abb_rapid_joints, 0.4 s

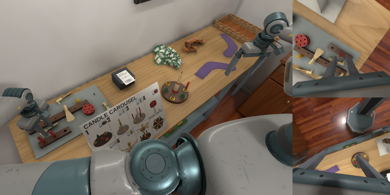R joints 94 61 -82 121 -83 99 -120, 501 -327 325, 0 0 -100, 0 100 0, 128. L joints 91 91 -111 101 -94 70 -102, 412 643 119, 0 0 -100, -93 38 0, 36. Torso joints 815. Base. Camera -1 299 885, 57 -17 -80, -18 -98 9
T_ROB_R: MoveAbsJ [93.7,61.2,-81.9,120.6,-82.7,98.9,-119.9], vmax, fine, tool0;
T_ROB_R: g_MoveTo 128.0;
T_ROB_L: MoveAbsJ [90.5,91.0,-111.2,100.9,-94.0,69.6,-101.5], vmax, fine, tool0;
T_ROB_L: g_MoveTo 35.7;
Set_torso [814.6];
Set_base [0.0,0.0,0.0];

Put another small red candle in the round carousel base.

T_ROB_R: MoveAbsJ [93.7,61.1,-81.9,120.5,-82.7,98.9,-119.9], vmax, fine, tool0;
T_ROB_L: MoveAbsJ [88.1,89.2,-112.7,99.4,-94.2,65.7,-101.0], vmax, fine, tool0;
